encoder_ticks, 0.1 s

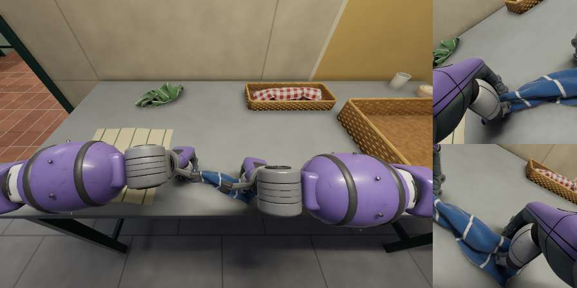R joints 89 44 -90 136 21 -91 103, 412 -79 17, 2 13 -99, 99 -16 0, 23, tips 16 29 124, 20 67 125, 4 67 125, -12 63 122. L joints 87 48 -83 130 27 -76 82, 444 73 22, -1 -13 -99, -100 10 0, 0, tips 15 -42 121, 21 -56 124, 4 -58 125, -13 -53 121. Torso joints 383. Base. Head 0 49. Camera 179 0 459, 66 0 -75, 0 -100 0
3063,2552,1021,3592,2291,1011,3217,23,16,29,124,20,67,125,4,67,125,-12,63,122,3041,2589,1105,3526,2356,1186,2982,0,15,-42,121,21,-56,124,4,-58,125,-13,-53,121,383,0,0,2048,2049,2602

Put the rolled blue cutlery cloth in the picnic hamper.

3070,2552,1030,3599,2304,1003,3213,7,16,38,122,20,60,123,4,64,124,-12,62,122,3047,2589,1111,3532,2367,1178,2980,0,18,-58,115,20,-44,120,5,-50,122,-13,-52,121,383,0,0,2048,2049,2602
